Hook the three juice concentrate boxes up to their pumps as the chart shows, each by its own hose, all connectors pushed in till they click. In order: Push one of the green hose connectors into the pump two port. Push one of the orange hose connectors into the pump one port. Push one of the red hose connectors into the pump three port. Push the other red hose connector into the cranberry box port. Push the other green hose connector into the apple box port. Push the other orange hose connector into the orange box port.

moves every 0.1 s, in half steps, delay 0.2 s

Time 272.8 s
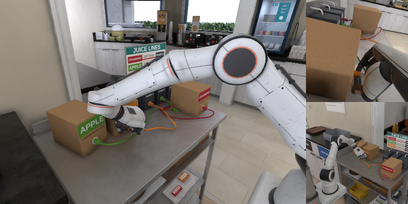C526 R473624417481592534587499549002t521550654i525584656m509564590r486560580l469559573e547523345

R508490494t500484503i498515501m500498506r500499506
R511474489t500494499i499505500m499500503r500500506
R513454484t500499499l500500502
R515434480t500501499i500498500m500501502
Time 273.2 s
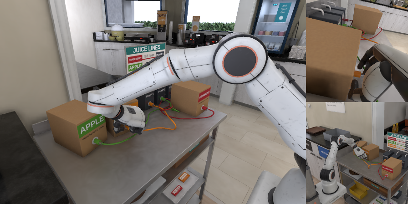C526 R473624417481592534587499550025t524534656i523600657m509562604r486557590l470555583e548523344

R517418474r500500501
R521408468r500500499
R522400467
R522402467
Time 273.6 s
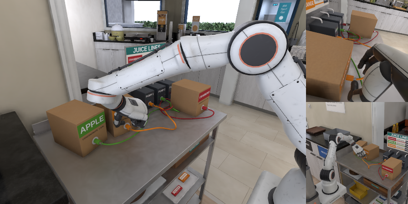C526 R476608412481592534586500550026t524533655i523600656m509562606r486557595l470555584e557513339

R522408467
R519426472
R514448482
R508474491
